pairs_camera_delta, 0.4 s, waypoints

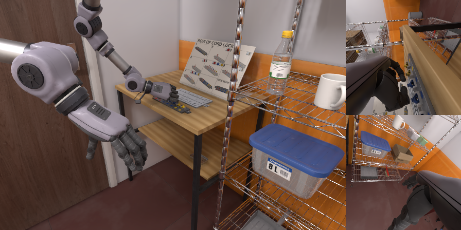R -126 91 492, 1 89 45, 100 3 -9, 96, tips 15 -12 123, 26 105 124, 5 106 125, -16 106 122, -40 102 103. L 14 -78 1112, 67 20 72, -69 -19 70, 3, tips 16 -33 109, 22 -59 110, 5 -43 74, -11 -40 66, -27 -38 60. Base. Camera 1273, -1 -89 -45

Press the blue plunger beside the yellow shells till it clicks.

R: position x=+0 y=+0 z=+0 thumb thumb_x=+0 thumb_y=+0 thumb_z=+0 index index_x=+0 index_y=+0 index_z=+0 ring ring_x=+0 ring_y=+0 ring_z=+0 | L: position x=-3 y=-21 z=-12 rotation rx=-11.6 ry=-12.5 rz=-4.1 grip=-1 thumb thumb_x=+0 thumb_y=+0 thumb_z=+0 index index_x=+0 index_y=+0 index_z=+0 middle middle_x=+0 middle_y=+0 middle_z=+0 ring ring_x=+0 ring_y=+0 ring_z=+0 little little_x=+0 little_y=+0 little_z=+0 | base forward=+0 left=+0 turn_left=+0.0
